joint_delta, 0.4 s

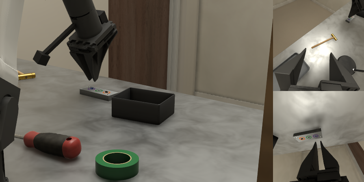R joints 34 28 89 36 102 23, 453 -54 40, 48 8 -88, -14 99 1, 13. L joints -33 -10 137 34 43 106, 369 315 118, 58 -50 -65, -72 -68 -12, 75. Camera -179 -813 291, 69 67 -28, 70 -71 2

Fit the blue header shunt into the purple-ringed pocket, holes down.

R491538427581480503500
